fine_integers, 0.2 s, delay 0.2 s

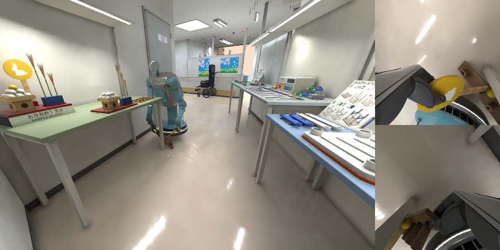R 341 31 229, -35 77 -53, 13 -52 -85, 6, tips 14 32 124, 20 53 126, 4 55 126. L 253 330 314, -13 -88 -46, 45 -47 76, 4, tips 14 -34 125, 20 -53 126, 4 -54 125. Base. Camera 1389 1541 1036, -70 -62 -37, -66 75 -1
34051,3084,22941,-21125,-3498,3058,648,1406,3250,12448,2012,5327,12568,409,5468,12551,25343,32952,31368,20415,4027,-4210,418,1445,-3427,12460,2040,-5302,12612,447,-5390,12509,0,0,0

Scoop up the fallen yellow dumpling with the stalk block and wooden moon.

33823,3542,23004,-21057,-3557,3057,0,1937,6755,10752,1945,3251,11552,489,4480,12037,25356,32963,31868,20380,3969,-4144,0,1545,-5127,11860,1983,-4233,12212,407,-5031,12368,0,0,0
